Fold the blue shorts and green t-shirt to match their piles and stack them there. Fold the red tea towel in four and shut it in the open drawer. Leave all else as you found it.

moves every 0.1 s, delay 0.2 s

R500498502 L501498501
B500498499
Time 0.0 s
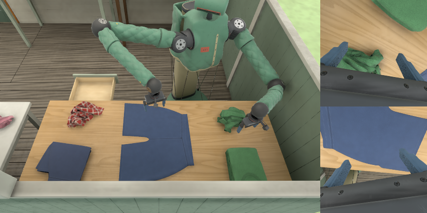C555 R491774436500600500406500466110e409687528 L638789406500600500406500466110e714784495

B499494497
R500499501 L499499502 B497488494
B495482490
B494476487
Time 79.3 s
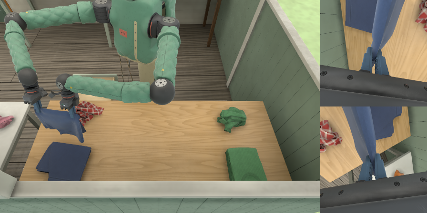C555 R327744408494594466484466407007e275685541 L378744400494594466516534593008e504674393

hold
hold
hold
hold
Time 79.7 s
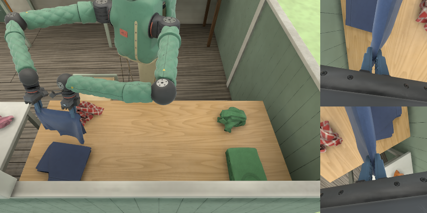C555 R328744408494594466484466407007e275685540 L379744399494594466516534593008e505674393

hold
hold
hold
hold
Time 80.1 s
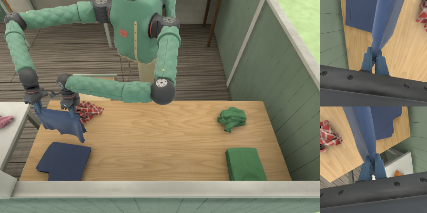C555 R328744408494594466484466407007e275685540 L378744399494594466516534593008e505674393

hold
hold
hold
hold
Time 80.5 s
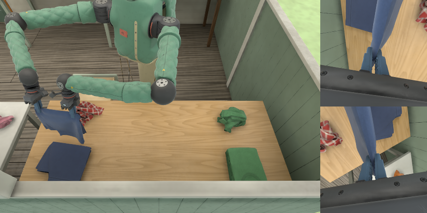C555 R328744408494594466484466407007e275685540 L378744399494594466516534593008e505674393

hold
hold
hold
hold
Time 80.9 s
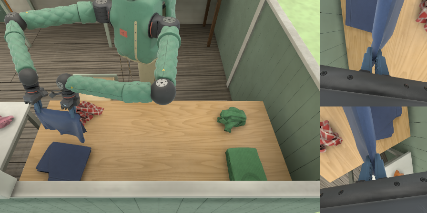C555 R328744408494594466484466407007e275685540 L378744399494594466516534593008e505674393

hold
hold
hold
hold
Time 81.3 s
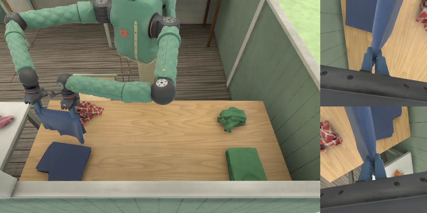C555 R328744408494594466484466407007e275685540 L378744399494594466516534593008e505674393

hold
hold
hold
hold
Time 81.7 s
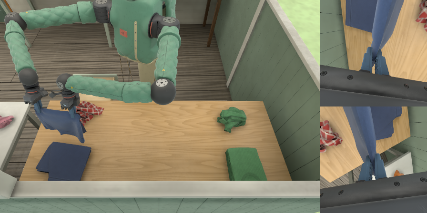C555 R328744408494594466484466407007e275685540 L378744399494594466516534593008e505674393

hold
hold
hold
R500498490 L501498490
R498498478 L499498478
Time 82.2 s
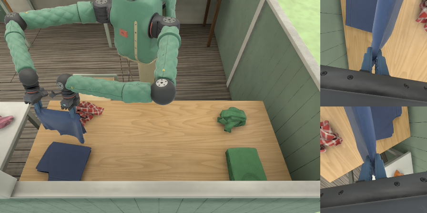C555 R328744408494594466484466407007e275685540 L378744399494594466516534593008e505674393

R497499464500499500500 L497500465500499500500
R496500455e515504458 L496501456e494506500
R496501452e518504456 L496500453
R495500454e519504458 L496499454
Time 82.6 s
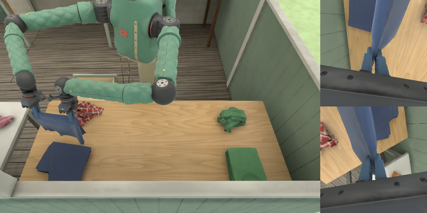C555 R326744397495594466485466407007e279686529 L377744389495594467515534593008e505675393

R495500458499499501500e520507458 L496500457499499500500
R495500459e522507458 L496500459
R496500460 L496499460
R496503462500500500500 L497504462
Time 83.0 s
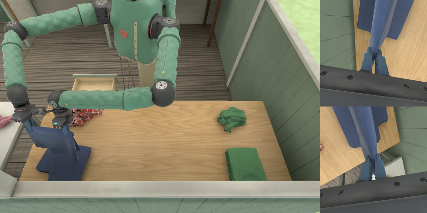C555 R324745377495594466486466407007e286686514 L375745369496594467514533593008e503676393

R496501463 L496502463
R496502464 L497503464499499500500e482510502
R496503464499499501500e529509461 L497503463e478510502
R496504464e531508459 L496503463e476513502
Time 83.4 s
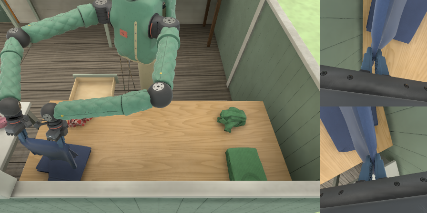C555 R322747360495594467486467407007e295689501 L372748353496594467514533593008e499679393

R496505464 L496506464e475515503
R496508465 L497508463e474517504
R496508468 L496508466e473517505
R497509472 L497509471e472518505
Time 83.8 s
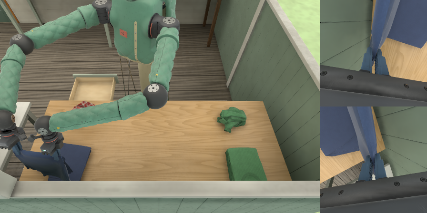C555 R320751344496594467487466407007e306690487 L370751337496594467513534593008e493683393

R498508480 L498509480e475515505
R499509490 L499509489
R499509497 L500509495
R501511501 L501510500
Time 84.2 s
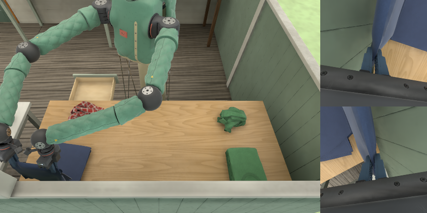C555 R318756332495594467487466407007e315693479 L369756325496594466513534593008e488686394

R500511502 L501511502
R500511502 L501511503
R501510504 L502511504
R502509507499501500500 L502510506
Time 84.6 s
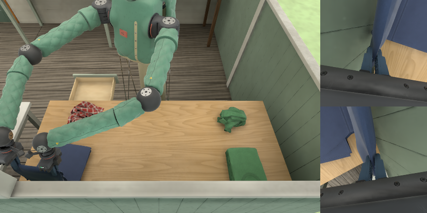C555 R318761332495594466487466407007e315697479 L369761325496594466513534593008e488689394

R503507514498501500500 L503508513499500500500
R504505521498500500500 L504505521498500500500
R504504526498500501500 L505504526498500501500e501504500
R505505528498500501500e489508512 L505505528498501501500
